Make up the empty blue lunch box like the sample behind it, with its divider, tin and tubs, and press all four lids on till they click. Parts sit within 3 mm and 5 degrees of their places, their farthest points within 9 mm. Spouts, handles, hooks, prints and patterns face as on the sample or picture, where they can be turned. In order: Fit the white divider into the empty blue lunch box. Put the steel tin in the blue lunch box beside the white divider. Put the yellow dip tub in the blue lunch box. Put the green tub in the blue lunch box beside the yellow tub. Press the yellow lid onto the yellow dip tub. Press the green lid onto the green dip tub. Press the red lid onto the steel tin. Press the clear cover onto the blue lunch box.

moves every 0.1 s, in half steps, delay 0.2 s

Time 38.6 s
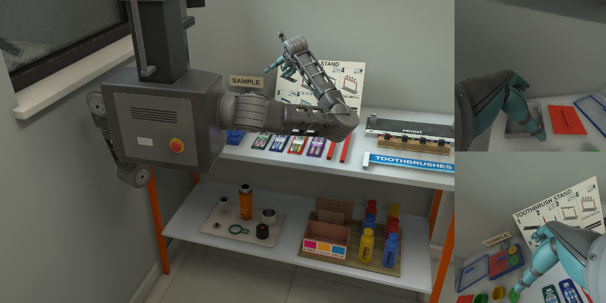C530 R538656678435564541569527567096t515488623i521606624m504606625r487607622e580663566 L416686674517576562597500474096t515512623i521394624m504394625r487393622e397719589

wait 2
Li501500500r500511501
Li502500500m501500500r500542494
Li502500500m502500500r502563467
Lr503549448
Lr502522457
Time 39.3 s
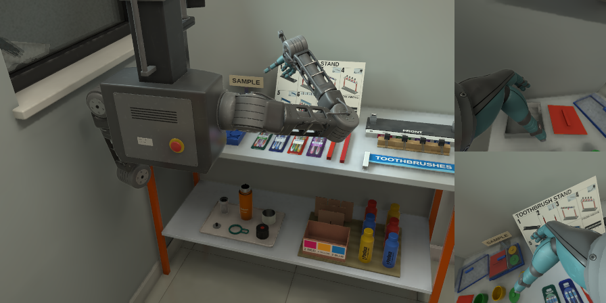C530 R538656678435564541569527567096t515488623i521606624m504606625r487607622e580663566 L416686674517576562597500474096t515512623i523395624m505394625r487425619e397719589

Lr501502478
Lr500500492
Lt500499500i500501500m500501500
L504504499t500488501i500515501m500512500
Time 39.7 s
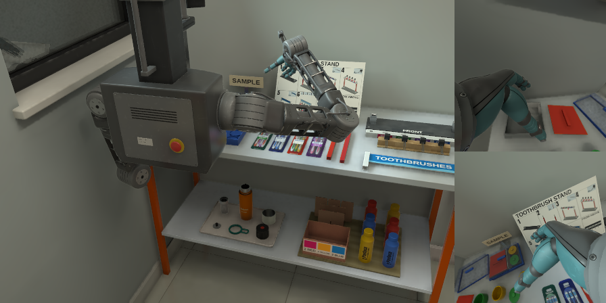C530 R538656678435564541569527567096t515488623i521606624m504606625r487607622e580663566 L416686674517576562597500474096t515512623i523394624m506394625r490460569e397719589

L508510499
L510510498t500486501i501513500m500512500
Lt500488500i501511500m500512500
Lt500487500i500512500m500512500
